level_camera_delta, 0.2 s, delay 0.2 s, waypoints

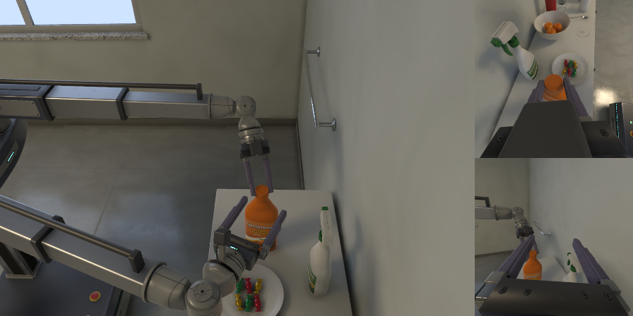R 31 650 565, 47 0 88, 88 0 -47, 80. L 40 815 778, 16 69 -70, -98 0 -22, 39. Camera 1065, -2 66 75, 100 3 0

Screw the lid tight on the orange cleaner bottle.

R500500500 L500504500502508500493
